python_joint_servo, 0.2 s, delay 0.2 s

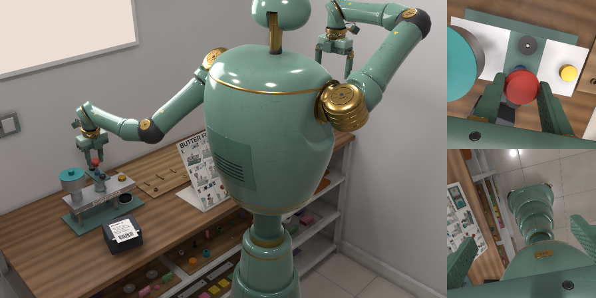R joints 124 8 -97 95 -90 104 -129, 348 24 582, 0 0 -100, 0 -100 0, 110. L joints -51 11 101 72 84 -107 21, -300 629 243, 0 11 -99, 100 -1 0, 38. Torso joints 567. Base. Camera -934 -829 1113, 58 65 -48, 73 -68 -3
right.servo_j([2.158, 0.144, -1.696, 1.657, -1.571, 1.808, -2.253])
right.gripper.move(0.110)
left.servo_j([-0.898, 0.197, 1.770, 1.248, 1.467, -1.860, 0.360])
left.gripper.move(0.038)
torso.move(0.567)
base.move(0.000, 0.000, 0.000)

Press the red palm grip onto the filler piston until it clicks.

right.servo_j([2.160, 0.135, -1.695, 1.651, -1.570, 1.811, -2.250])
left.servo_j([-0.882, 0.206, 1.759, 1.211, 1.438, -1.828, 0.331])
left.gripper.move(0.028)
